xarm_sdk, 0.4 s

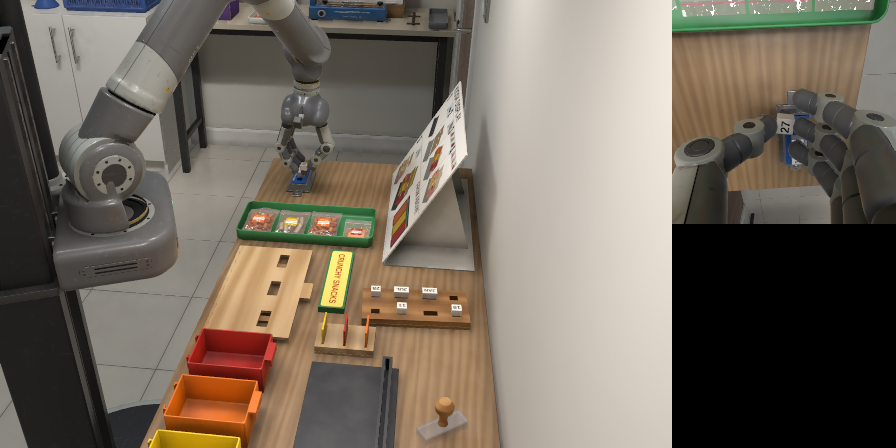R 494 343 875, -4 2 -100, -88 47 4, 15, tips 0 -19 176, 30 17 178, 0 19 178, -30 17 178. Camera 151 -1138 1603, 24 83 -51, 96 -27 0
arm.set_servo_cartesian([494.3, 343.5, 874.6, 177.6, -0.1, -118.1])
arm.set_gripper_position(85)
arm.move_thumb(0.0, -19.1, 175.5)
arm.move_index(30.3, 16.7, 177.9)
arm.move_middle(0.0, 19.4, 178.2)
arm.move_ring(-30.3, 16.6, 177.9)

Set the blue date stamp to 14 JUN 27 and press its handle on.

arm.set_servo_cartesian([493.4, 390.3, 848.4, 177.3, -0.1, -109.8])
arm.set_gripper_position(3)
arm.move_thumb(0.0, -17.7, 175.0)
arm.move_index(30.3, 16.6, 177.9)
arm.move_middle(0.0, 17.2, 177.3)
arm.move_ring(-30.3, 16.5, 178.0)
